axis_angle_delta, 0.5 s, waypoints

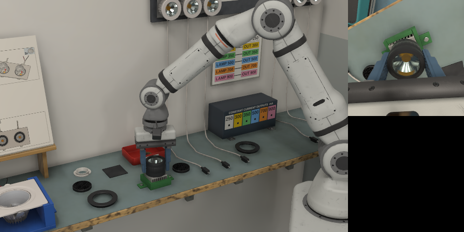R 561 27 52, 0 0 -100, 90 44 0, 57. Camera 183 1211 724, 24 -89 -38, -96 -27 0

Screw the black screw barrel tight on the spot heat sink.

position: 0.0 0.0 0.0; rotation: 0.00 0.00 -1.00 68.1; gripper: 4.7
